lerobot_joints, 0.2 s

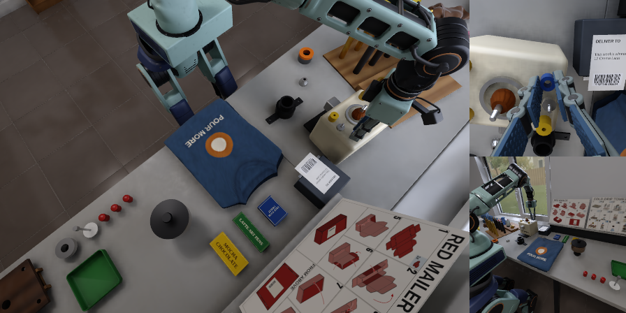R joints 12 60 48 64 -44 73 -163, 655 122 187, 1 -1 -100, 27 -96 1, 19. Torso joints 355. Base. Camera 651 -308 759, -29 22 -93, 68 73 -4
{"j1.pos": 11.8, "j2.pos": 60.4, "j3.pos": 48.5, "j4.pos": 63.6, "j5.pos": -43.6, "j6.pos": 72.5, "j7.pos": -162.5, "grip.pos": 14, "t1.pos": 354.7, "forward.pos": 0.0, "left.pos": 0.0, "turn_left.pos": 0.0}

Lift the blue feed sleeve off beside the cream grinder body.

{"j1.pos": 11.8, "j2.pos": 60.9, "j3.pos": 48.0, "j4.pos": 64.3, "j5.pos": -44.0, "j6.pos": 71.3, "j7.pos": -162.2, "grip.pos": 10, "t1.pos": 354.7, "forward.pos": 0.0, "left.pos": 0.0, "turn_left.pos": 0.0}
